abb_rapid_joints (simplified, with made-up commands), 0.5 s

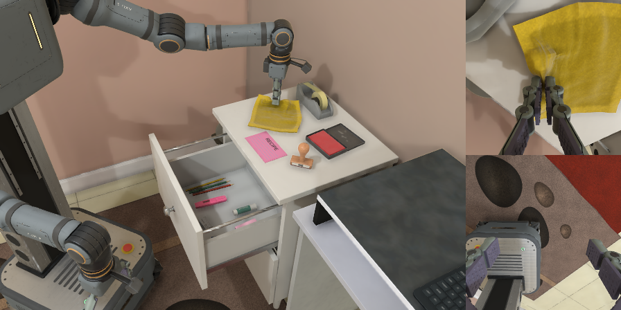R joints 0 0 97 0 -96 0, 423 -216 184, 0 0 -100, 0 -100 0, 106. L joints 42 37 46 26 -93 -15, 540 548 308, 0 1 -100, 17 -99 -1, 4. Torso joints 631. Camera 870 -521 1048, -31 68 -67, 91 41 0
T_ROB_R: MoveAbsJ [-0.5,0.0,96.7,-0.1,-96.2,0.0], v10, fine, tool0;
T_ROB_R: g_MoveTo 106.0;
T_ROB_L: MoveAbsJ [41.6,37.1,45.6,26.5,-92.9,-15.3], v10, fine, tool0;
T_ROB_L: g_MoveTo 3.5;
Set_torso [631.1];

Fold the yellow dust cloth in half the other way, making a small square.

T_ROB_L: MoveAbsJ [37.4,33.6,59.0,26.2,-100.3,-7.3], v150, fine, tool0;
T_ROB_L: g_MoveTo 0.0;
